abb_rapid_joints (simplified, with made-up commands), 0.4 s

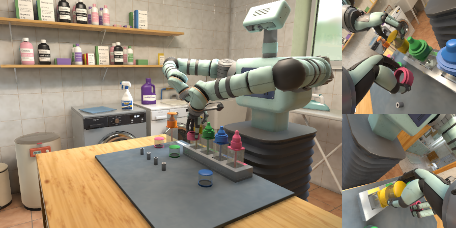R joints 81 68 -82 122 139 -65 -45, 319 -118 1038, 0 0 -100, -50 86 0, 44, tips 13 10 104, 19 65 105, 3 68 105. L joints 87 40 -86 96 128 -53 -29, 408 -25 1009, 1 1 -100, 25 97 1, 44, tips 13 -10 105, 18 -67 105, 3 -67 105. Torso joints 325. Base. Camera 979 761 1284, -50 -84 -19, -86 51 0
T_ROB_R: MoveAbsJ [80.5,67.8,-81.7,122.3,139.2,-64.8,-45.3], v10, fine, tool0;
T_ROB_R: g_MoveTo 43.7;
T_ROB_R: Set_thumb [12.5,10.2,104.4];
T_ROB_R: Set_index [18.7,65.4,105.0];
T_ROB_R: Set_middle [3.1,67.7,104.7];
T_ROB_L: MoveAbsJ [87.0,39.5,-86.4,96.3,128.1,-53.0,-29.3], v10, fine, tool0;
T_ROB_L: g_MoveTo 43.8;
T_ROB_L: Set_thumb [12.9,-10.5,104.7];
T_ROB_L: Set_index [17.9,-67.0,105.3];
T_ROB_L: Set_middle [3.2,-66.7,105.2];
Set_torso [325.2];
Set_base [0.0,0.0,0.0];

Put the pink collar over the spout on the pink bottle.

T_ROB_R: MoveAbsJ [81.0,67.9,-81.6,122.5,139.4,-65.0,-44.9], v10, fine, tool0;
T_ROB_R: g_MoveTo 51.1;
T_ROB_R: Set_thumb [12.4,4.8,104.4];
T_ROB_R: Set_index [18.9,70.0,104.7];
T_ROB_R: Set_middle [3.0,72.0,104.5];
T_ROB_L: MoveAbsJ [91.6,54.3,-83.6,111.2,134.1,-56.9,-25.5], v300, fine, tool0;
T_ROB_L: g_MoveTo 29.3;
T_ROB_L: Set_thumb [14.8,-41.3,96.7];
T_ROB_L: Set_index [16.9,-46.1,100.6];
T_ROB_L: Set_middle [4.1,-54.2,102.3];
Set_base [-0.1,-0.1,0.0];
